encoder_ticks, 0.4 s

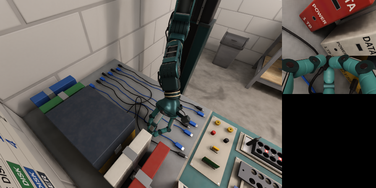R joints -21 2 87 25 -54 63, 527 155 49, 75 -8 -65, 24 -90 38, 8, tips 0 -14 152, 8 4 150, -13 7 152. Torso joints 771. Base. Camera 740 236 542, -53 -36 -77, -59 81 3
1812,2073,3035,2327,1439,2765,8,0,-14,152,8,4,150,-13,7,152,771,0,0,2048

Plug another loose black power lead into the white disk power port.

1817,2094,3008,2328,1447,2761,0,0,-10,150,8,5,150,-9,3,150,771,0,0,2048
